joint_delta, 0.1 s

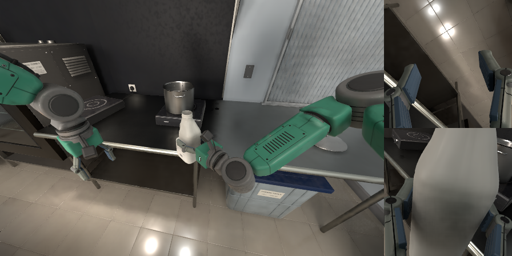R joints 103 29 54 133 -16 73 119, 498 -44 179, 86 50 -9, 50 -86 0, 70. L joints 150 17 19 119 -37 -42 91, 427 249 155, 0 0 -100, -80 60 0, 72. Torso joints 385. Base. Camera 131 -11 486, 81 -10 -58, -12 -99 0

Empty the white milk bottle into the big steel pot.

R500501500500499501500490 L500500500500500501500500 B500500500
